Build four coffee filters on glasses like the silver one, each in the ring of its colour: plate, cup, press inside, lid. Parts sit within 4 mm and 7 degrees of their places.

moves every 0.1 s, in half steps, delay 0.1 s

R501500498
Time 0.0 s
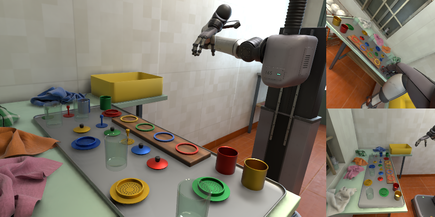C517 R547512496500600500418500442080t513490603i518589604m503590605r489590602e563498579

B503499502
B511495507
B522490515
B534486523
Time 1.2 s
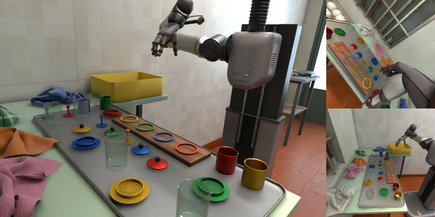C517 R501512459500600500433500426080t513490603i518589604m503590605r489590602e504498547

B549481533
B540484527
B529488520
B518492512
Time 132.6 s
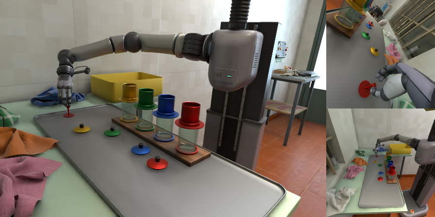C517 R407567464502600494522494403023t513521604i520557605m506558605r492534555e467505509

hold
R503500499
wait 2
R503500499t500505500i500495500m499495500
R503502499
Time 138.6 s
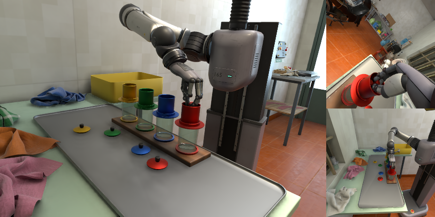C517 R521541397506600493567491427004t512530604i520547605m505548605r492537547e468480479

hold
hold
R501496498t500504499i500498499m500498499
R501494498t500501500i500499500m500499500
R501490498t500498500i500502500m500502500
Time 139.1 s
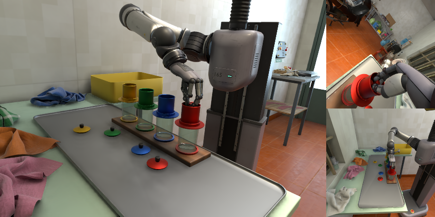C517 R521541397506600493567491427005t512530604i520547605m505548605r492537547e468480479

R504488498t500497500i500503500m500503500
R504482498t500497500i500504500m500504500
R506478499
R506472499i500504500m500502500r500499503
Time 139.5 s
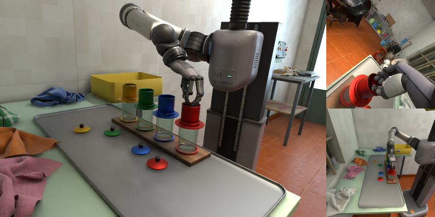C517 R521539396506600493567491427011t512527604i520550605m505551605r492537547e468480479

R504470500r500498505
R503476499t501499500m500501500r500498506
Rr500498505
Rr500499504
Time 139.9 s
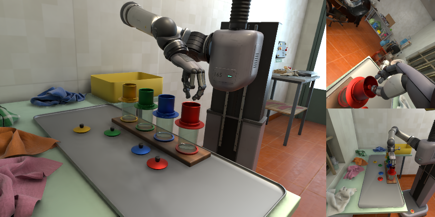C517 R521535397506600493567491427015t512526604i520553605m505553605r492534552e469478480

hold
hold
Rr500500501
hold
R503502499
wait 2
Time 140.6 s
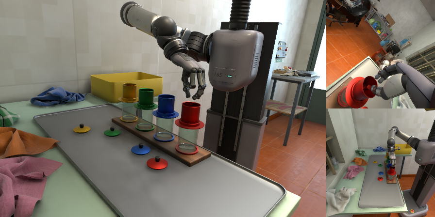C517 R521535396506600493567491427015t513525604i520554605m505553605r492534555e469478480

hold
hold
R492488490500494500500t500495500i500505500m501505500
R479478480500488500500
R462482467502476501500
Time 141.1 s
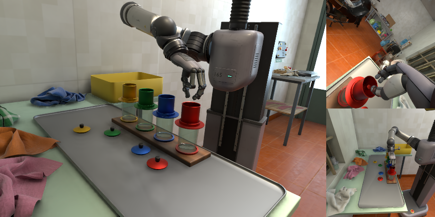C517 R521534396506600493568491428019t513523604i520556605m505555605r492534555e469479480

R451494458502464501500m500502500
R445514452501456503500
R445530449501452503500e497554437
R445552449501452503500
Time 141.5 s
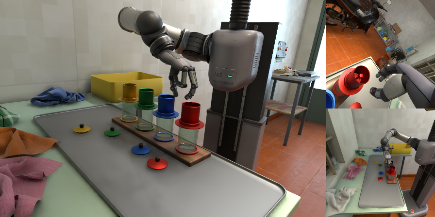C517 R512534389506600496581492442025t513521604i520558605m505558605r492534555e468484474

R447574453501454503500
R453600459501462503500
R460618466501470503500
R473626476501482503500
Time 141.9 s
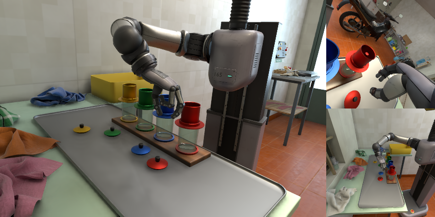C517 R503547382506600498593493464025t513521604i520558605m505559605r492534555e468493462

R483624485499490502500
R493610493499496502500
R499590497
R502564501
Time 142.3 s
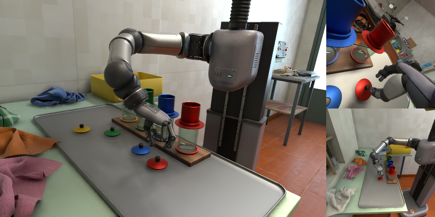C517 R500566379506600498595494470025t513521604i520558605m505559605r492534555e470503455

R503542499e503528495
R503522499
hold
R502502501
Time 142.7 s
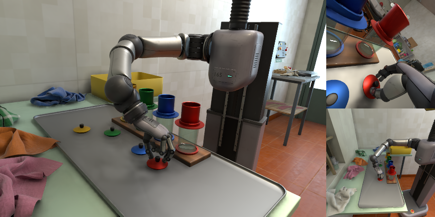C517 R500574379506600498595494470025t513521604i520558605m505559605r492534555e471508454

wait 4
R502496501
hold
hold
hold
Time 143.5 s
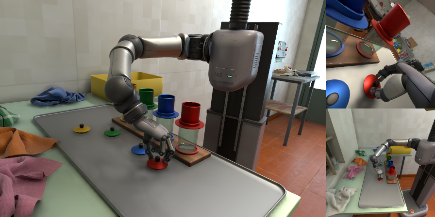C517 R500574379506600498595494470025t513521604i520558605m505559605r492534555e471509454

R503500499t500503500i500496500m500496500
R503502499t500504500m500495500
Ri500495500m500495500
Rt500504500i500495500m500495500
Ri500495500m500495500
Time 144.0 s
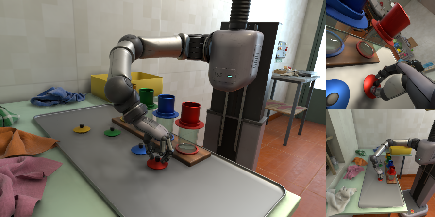C517 R500574379506600498595494470018t513524604i520555605m505554605r492534555e471509454

Rt500503500i500495500m500495500
Rt500503500i500495500m500495500
R503496499t500503500i500495500m500495500
R503486499t500499500i500495500m500499500
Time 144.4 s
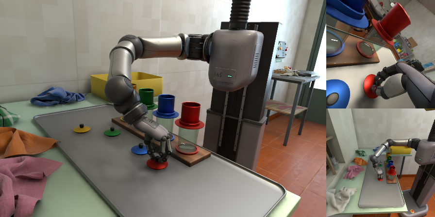C517 R500574379506600498595494470009t513527604i520548605m505549606r492534555e471509454

R503470499i500494500m500500499
R502440501t500505499i499499499m500497498
R503410502t501511497i499498498m499494498r500500498
R507384504t501512497
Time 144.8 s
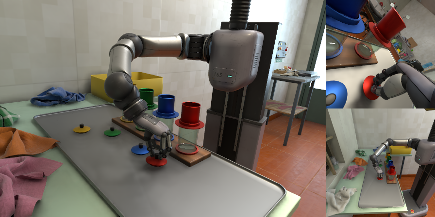C517 R500570379506600498595494470008t513525605i520544606m506548605r492534555e471507455

R512370507i499497499r500500497
R519362514e495442523
R530362524t500508498i499496499m500493497r500500498
R544370535i499496498r500500498
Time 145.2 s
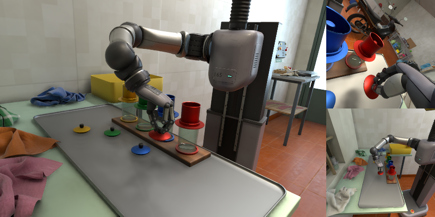C517 R502548380506600498595494470006t513528604i520546605m505548606r492534552e469495459

R557384548
R573414560t500509497m500494497r500500498
R583448566t500510497r500500498
R577486562t500512496m500493496r500500498
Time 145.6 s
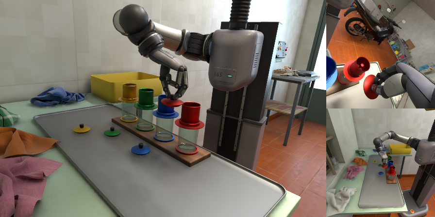C517 R509531387505600498595494470006t513528604i520545605m505547606r492534551e469487464

R564514552t500513496i499496499r500501498
R541526533
R524526518t499512496
R512518507i499495498m500492496r500501499
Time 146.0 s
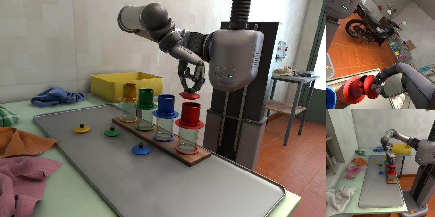C517 R521531396505600498595494470005t513528604i520545605m505547606r492535548e468485470

hold
hold
hold
hold
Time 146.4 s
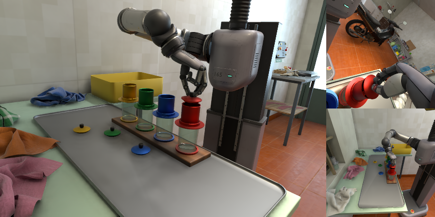C517 R521533397506600498595494470005t513528604i520545605m506547606r492535547e468485470

R501504498499500494500
R501508498496500491500
R501514498496500491500
R501516498
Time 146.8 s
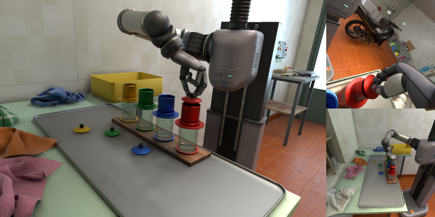C517 R521534397509600497595491470005t513528604i520545605m506547606r492535547e467487471

Ri499497499r500501500
R503506499
hold
hold
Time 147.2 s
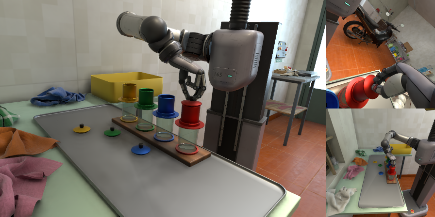C517 R521536396510599496595489470005t513528604i520545605m506547606r492536547e467488471

hold
R503502499t500506498i499498499m499496498e497510501
Rt500499500i500499500m500499500
Rt500498500i500502500m500501500
R502498501t500498500i500503500m501503500
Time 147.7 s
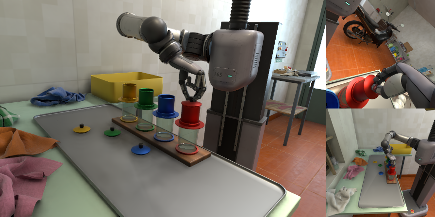C517 R522536396510599496595489470007t513527604i520545605m505548606r492536547e467489471

R502486501t500497500i500504500m500504500
R497470501t500493500i500511500m500510499r500499502
R468458499t500494500i500510500r500498505
R434460499501500503500t500497500i500508500r500498506
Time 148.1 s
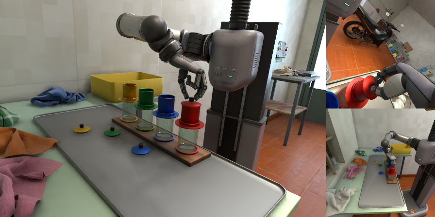C517 R521535397510599496595489470015t513523604i520550605m506553606r492536548e467489471

R403492500502500504500r500499505
R388530501501500506500r500499504
R391568500502500504500m499500500r500500502
R400594501502500504500
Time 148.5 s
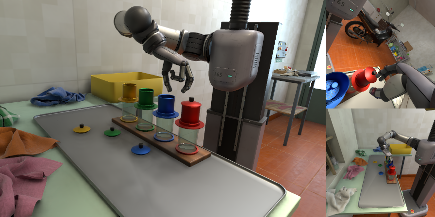C517 R506533397508600497595491470026t513520604i520558605m506559605r492534555e466491475

R417612500502500504500
R432622500501500506500e493556496
R450626501e495554492
R466624502e497556489
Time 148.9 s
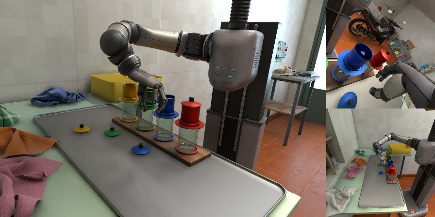C517 R493549397507600498595493470026t513520604i520558605m505559605r492534555e465496475

R480610502
R490592501
R498566499
R500544500
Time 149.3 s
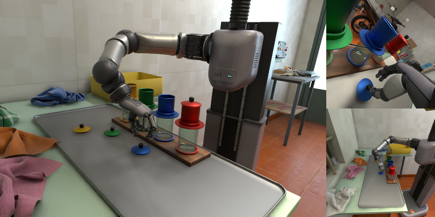C517 R488568397506600498595493470026t513520604i520558605m505559605r492534555e464505473

R503522499
hold
hold
hold
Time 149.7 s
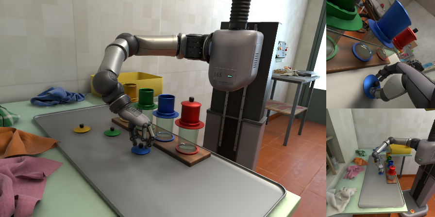C517 R488574397506600498595494470026t513520604i520558605m505559605r492534555e465507472

R501500498t500504500i500496500m500496500
R501502498t500505500i500495500
Rt500505500i500495500m500496500
Rt500504500i500495500m500496500
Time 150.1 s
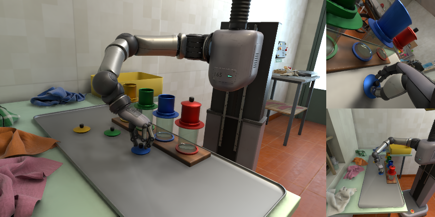C517 R487574397506600498595494470018t513524604i520554605m505555605r492534555e465507471

Rt500504500i500495500m500496500
Rt499504500i500495500m500496500
Rt499504500i500495500m500496500
R503496499t500505500i500494500m500496500
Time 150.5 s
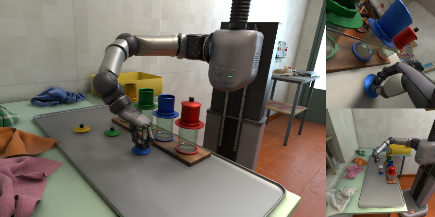C517 R488574397506600498595494470009t512528605i520549606m505551605r492534555e465507471

R503488499t500500499i500494500m501500500
R502474501t501505498i499498499m500499499
R502446501t501510497i498497498m500496498r500500498
R502418501
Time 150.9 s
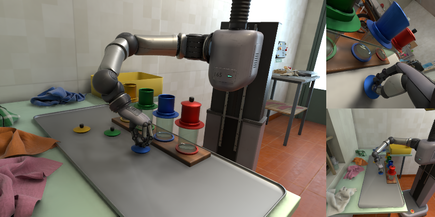C517 R487572397506600498595494470007t512528604i520546606m505550605r492534555e465507472

R505394503r500500498
R507378507i499496498m500495498r500500498
R515370514500502500500r500500498e499454532
R522368521500504500500r500500498
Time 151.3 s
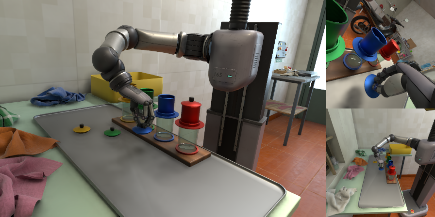C517 R488555397506600498595494470006t513530604i520547605m505550605r492534552e464500474

R534374533500508500500
R545386545500512500500r500500498
R557414559501518498500
R563444568501522498500t501510497m499494498r500500498
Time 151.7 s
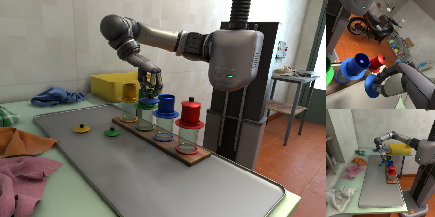C517 R493535403505600497594494465006t513530604i520547605m505550605r492534550e464492482

R563478565501520498500t501511496i499495498m499494497r500501498
R553502555500516500500t501512496i499494498m500493497
R538514538
R524516522r500501499
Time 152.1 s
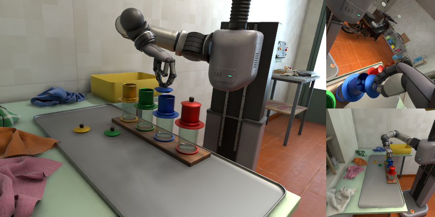C517 R503531413505600497589494455005t513530604i520546605m505550605r492535548e465491494

Rt500508497i499497499m500495498
R507506504
hold
hold
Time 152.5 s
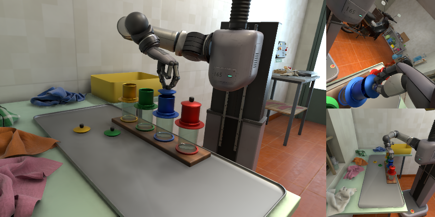C517 R505533415505600497589494454005t513530604i520546605m506550605r492536547e465492497

hold
R500504500501500498500
R500508500
R500516500
R502518501
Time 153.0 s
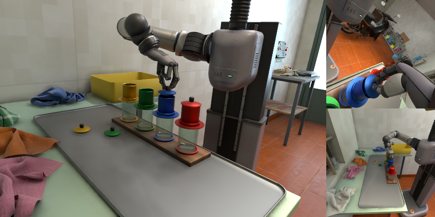C517 R504534415506600497589493454005t513530604i520546605m506550605r492536547e465492497

R502514501
hold
R503502499
hold
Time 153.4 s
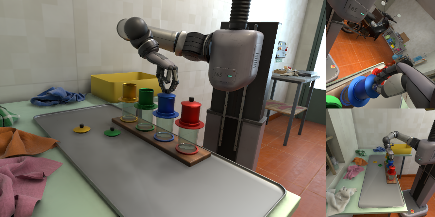C517 R504536416506600497589493454005t513530604i520546605m506550605r492536547e465493497

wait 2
R503500499t500506498i500498499m499496498
R501502498t500502500i500499500m500499500
Rt500499500i500501500m500501500
R501498498t500498500i500502500m501502500
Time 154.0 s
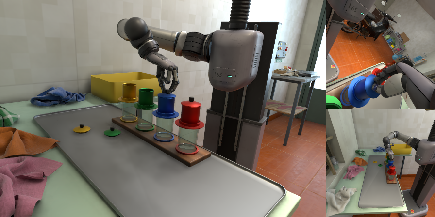C517 R505536415506600497589493454006t513529604i520546605m505550605r492536547e465493497

R503486499t500497500i500504500m500503500
R498472499t500496500i500505500m500504500
R476458504t500493500i500510500m500507500r500499504
R449454510m500505500e503502518
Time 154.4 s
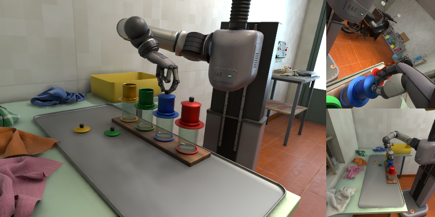C517 R504535415506600497589493454013t512526604i520550605m505554605r492536547e465492497

R417478519r500499505e502516527
R398514523r500499504
R388550524r500499504
R391572524
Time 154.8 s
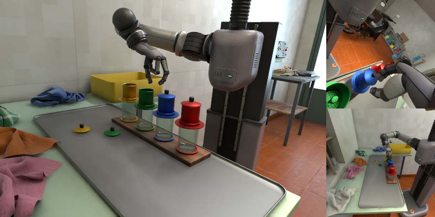C517 R493531418506600497589493454025t512521604i520558605m505558605r492534552e465494501

R397584521501500503500
R405594520
R413600519
R420606518
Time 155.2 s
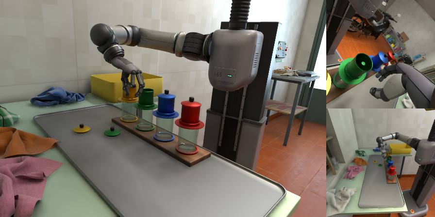C517 R476544422506600497589493454025t512521604i520558605m505559605r492534555e465498503

R432606514
R446604511
R464594508
R480580506
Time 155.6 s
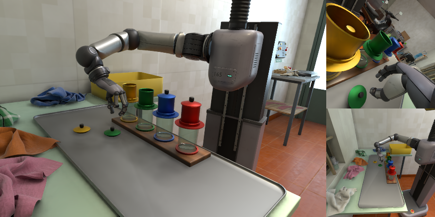C517 R463561424506600497589493454025t512521604i520558605m505559605r492534555e465502500

R492558502
R497538501
R501520498
R503508499
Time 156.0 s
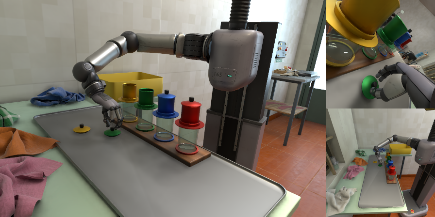C517 R460572425506600497589493454025t512521604i520558605m505559605r492534555e464505497

hold
hold
R503500499t500504500i500497500m500495500
R501500498t500505500i500496500
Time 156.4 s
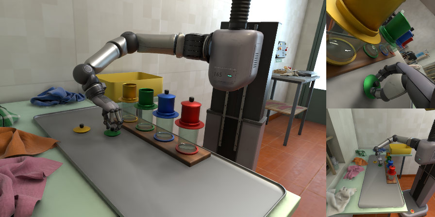C517 R460574425506600497589494454025t512521604i520558605m505558605r492534555e464505497

Ri500496500m500495500
R501500498t500504500i500496500m500494500
Rt500504500i500496500m500495500
Rt500504500i500496500m500494500
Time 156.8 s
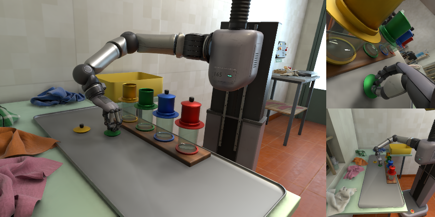C517 R460574425506600497589494454014t512526604i520553605m505552606r492534555e464505497

Rt500504500i500496500m500494500
R502496501t500499500i500495500m500499499
R502486501t500499500i500495500m500500499e500502507
R502470501i500495500e501498513
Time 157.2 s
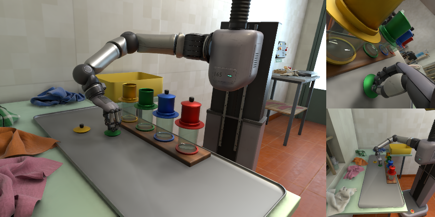C517 R460574425506600497589494454009t513527605i520548605m506548606r492534555e464505497

R503440499t500505499i499499500m500497500e504488519
R506408499t501511497i499498498m499495498r500500499e503482521
R509382501r500500497
R514368504t501510497i499497498
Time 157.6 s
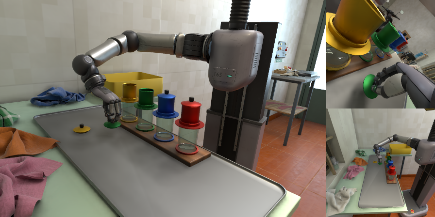C517 R461564425506600497589494454007t512528605i520547605m505547605r492534555e464504499

R525362509m500496498
R538364512t501509497i499495498r500500498
R558372517t501511497i499494498m500495498r500500498
R575386523t501512496r500500498
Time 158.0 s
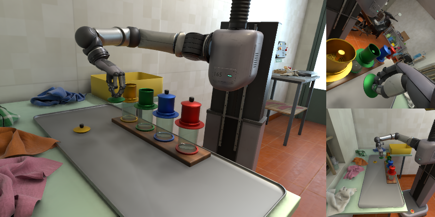C517 R464542426505600497589494454006t513529604i520548605m505547605r492534551e466499504

R594416531m500494498r500500498
R604448534i498493498r500500498
R597486530m500494497r500501498
R579514524
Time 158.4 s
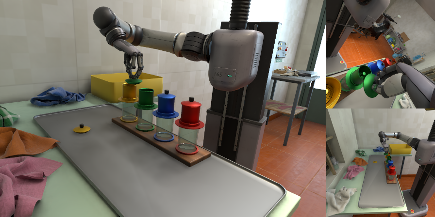C517 R479529431505600497589494454005t513529604i520548605m505547605r492534549e468497511

R551526516t500510497i499494498m500495498
R530528509t500508497i499495498m500496498r499501499
hold
hold
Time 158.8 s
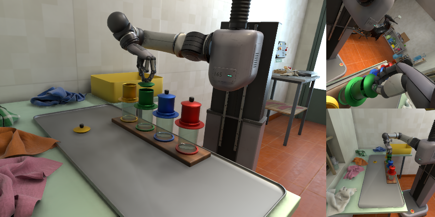C517 R488533434505600497589494454006t513528604i520547605m505547605r491535547e470500516

Rt500509498r500501499
hold
hold
hold
